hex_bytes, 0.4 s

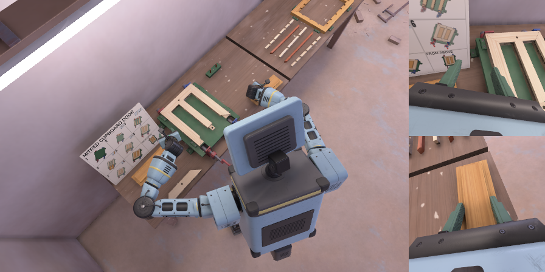R 357 1506 925, 54 66 51, 69 0 -73, 54. L -257 1355 554, -33 67 66, 89 0 45, 62. Base. Camera 2360, -3 93 37, 100 3 0

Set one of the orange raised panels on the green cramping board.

A5E8065E08008008009F2800800800800800800705800800800
